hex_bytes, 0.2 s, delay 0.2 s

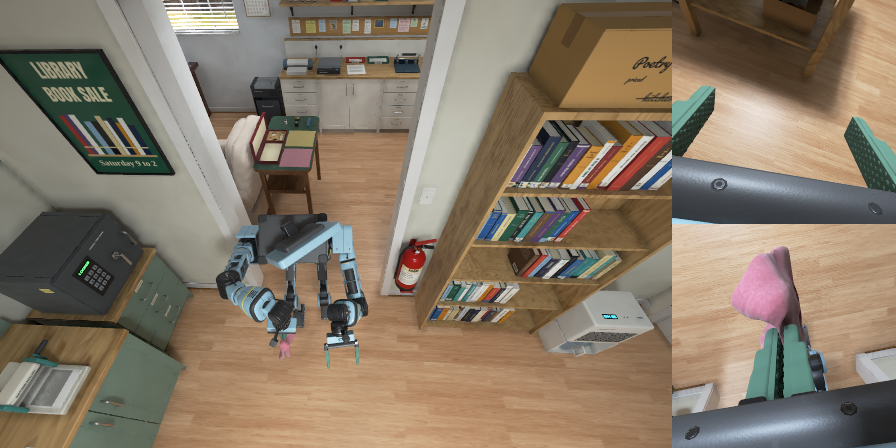R -249 1199 396, -11 99 -7, -99 -11 -1, 3. L 0 1242 301, 9 65 -75, -99 1 -11, 108. Base. Camera 1430, -2 77 64, 100 2 0

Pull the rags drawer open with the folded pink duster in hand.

800800800800800800FFF80080080080080080004299A7E6878
